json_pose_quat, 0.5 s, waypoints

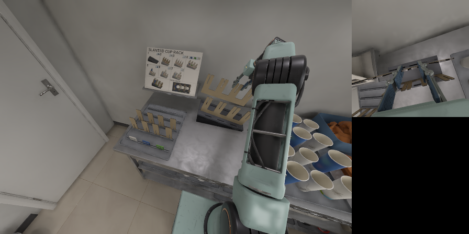R 759 -39 1148, 37 18 -91, 1 -98 -19, 47. Base. Head 17 47. Camera -3 158 1570, 65 20 -73, 29 -96 0
{"arm": {"position": [0.759, -0.039, 1.148], "rotation": [0.096, -0.978, 0.014, -0.186], "gripper": 0.047}, "base": [0.000, 0.000, 0.000], "head": [0.297, 0.819]}

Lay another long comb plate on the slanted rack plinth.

{"arm": {"position": [0.767, -0.068, 1.057], "rotation": [0.096, -0.977, 0.015, -0.187], "gripper": 0.038}, "base": [-0.001, 0.000, 0.000]}
